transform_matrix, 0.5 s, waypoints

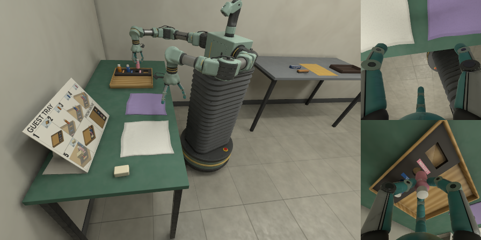R 487 -575 123, 1 1 -100, 0 100 1, 26, tips 0 -19 146, 20 11 146, -18 10 146. L 517 124 175, 1 1 -100, 0 -100 -1, 142, tips 0 82 147, 71 -41 147, -71 -41 147. Base. Camera 938 895 715, -42 -65 -64, -87 49 7
right matrix: -1.000 0.000 0.007 0.487 0.000 1.000 0.009 -0.575 -0.007 0.009 -1.000 0.123; gripper: 0.026; thumb: 0.000 -0.019 0.146; index: 0.020 0.011 0.146; middle: -0.018 0.010 0.146
left matrix: 1.000 -0.002 0.007 0.517 -0.003 -1.000 0.012 0.124 0.007 -0.012 -1.000 0.175; gripper: 0.142; thumb: 0.000 0.082 0.147; index: 0.071 -0.041 0.147; middle: -0.071 -0.041 0.147
base: 0.000 0.000 0.000

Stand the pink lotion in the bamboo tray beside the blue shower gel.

right matrix: -1.000 -0.003 -0.008 0.494 -0.003 1.000 -0.007 -0.568 0.008 -0.007 -1.000 0.124; gripper: 0.011; thumb: 0.000 -0.007 0.141; index: 0.005 0.002 0.138; middle: -0.003 0.002 0.139
left matrix: 1.000 0.001 -0.001 0.522 0.001 -1.000 0.001 0.131 -0.001 -0.001 -1.000 0.170
base: 0.002 0.002 0.002
